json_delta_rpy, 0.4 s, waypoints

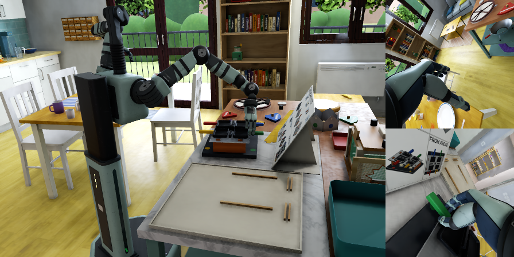R 390 -537 948, -5 5 -100, -78 -63 1, 19, tips 13 21 104, 19 53 106, 4 52 105, -9 36 46. L 346 423 1201, 0 0 -100, -100 0 0, 81, tips 13 10 103, 18 -89 104, 3 -89 105, -11 -90 102. Base. Camera -741 -1392 1518, 62 70 -36, 73 -68 -5

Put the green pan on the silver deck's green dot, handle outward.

{"right": {"position": {"x": -0.1, "y": 0.1, "z": 0.2}, "grip": 0.52, "thumb": {"thumb_x": -0.7, "thumb_y": -8.9, "thumb_z": 0.2}, "index": {"index_x": 1.1, "index_y": 13.0, "index_z": -0.2}, "middle": {"middle_x": 1.0, "middle_y": 13.1, "middle_z": 0.0}, "ring": {"ring_x": 0.1, "ring_y": -2.0, "ring_z": 7.1}}, "left": {"position": {"x": -0.3, "y": 0.1, "z": 0.1}}, "base": {"forward": -0.1, "left": 0.0, "turn_left": 0.0}}
